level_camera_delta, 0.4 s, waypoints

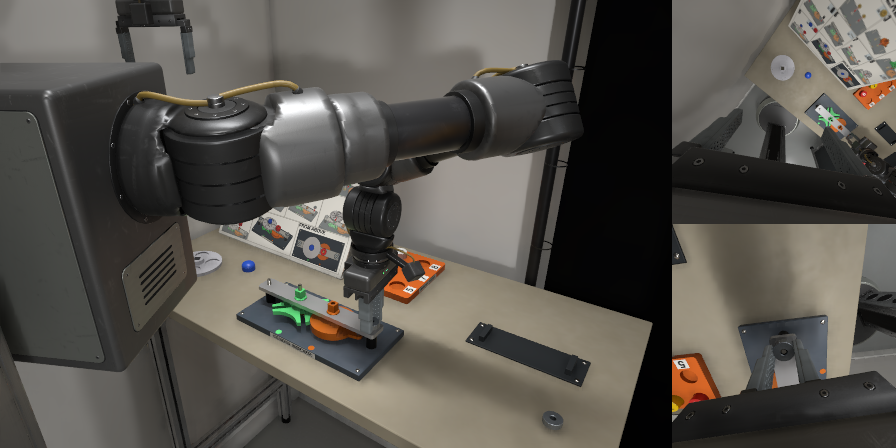R 50 515 700, 0 100 0, -52 0 -86, 27. L -339 116 972, 0 100 0, 99 0 -17, 110. Base. Camera 586, -1 42 91, 100 2 0

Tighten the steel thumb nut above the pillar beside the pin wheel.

R500493500500501500474 L500499500 B500500501
